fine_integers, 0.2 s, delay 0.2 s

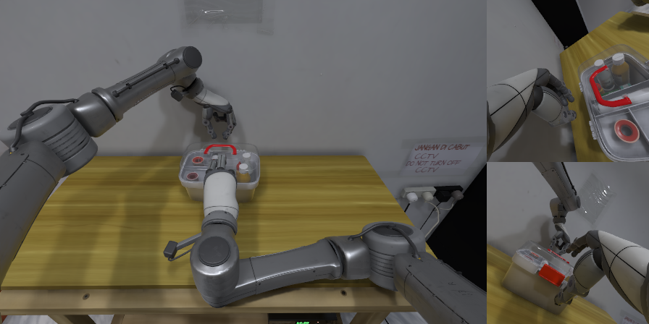R 573 105 878, 80 6 -60, 60 5 80, 93, tips 9 -6 134, 26 103 136, 7 104 135, -11 43 72. L 795 142 888, 0 0 -100, -25 97 0, 18, tips 16 -34 134, 26 -68 135, 7 -68 135, -11 -43 71. Base. Head 5 37. Camera 144 9 1275, 80 7 -60, 9 -100 0
57287,10523,87834,16106,17439,8684,9304,940,-575,13357,2591,10347,13567,697,10350,13547,-1055,4340,7157,79532,14156,88761,3953,-31161,-4,1782,1578,-3371,13418,2556,-6776,13534,703,-6770,13500,-1070,-4336,7132,0,0,0,868,6406

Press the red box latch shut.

54026,4118,93257,16728,18098,7943,8908,993,-187,13391,2587,10366,13564,689,10331,13541,-1055,4342,7213,77638,17507,95018,5378,-30970,-27,4489,1378,-2065,13419,2558,-8088,13543,704,-8095,13503,-1073,-4372,7100,-12,3,-1,853,6407
